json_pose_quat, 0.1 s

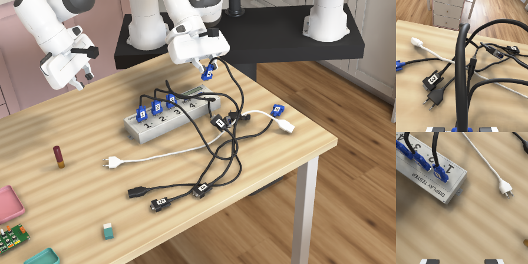R 725 -461 997, 15 45 -88, 94 -34 -1, 39. L 625 -106 960, 72 37 -59, 58 -79 21, 30. Camera 2045 -57 1852, -78 -5 -63, -2 100 -6
{"right": {"position": [0.725, -0.461, 0.997], "rotation": [0.146, -0.795, -0.556, -0.196], "gripper": 0.039}, "left": {"position": [0.625, -0.106, 0.960], "rotation": [0.047, -0.831, -0.323, -0.450], "gripper": 0.030}}

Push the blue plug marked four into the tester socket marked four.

{"right": {"position": [0.725, -0.462, 0.997], "rotation": [0.145, -0.795, -0.556, -0.196]}, "left": {"position": [0.626, -0.140, 0.956], "rotation": [0.098, -0.808, -0.300, -0.498], "gripper": 0.000}}
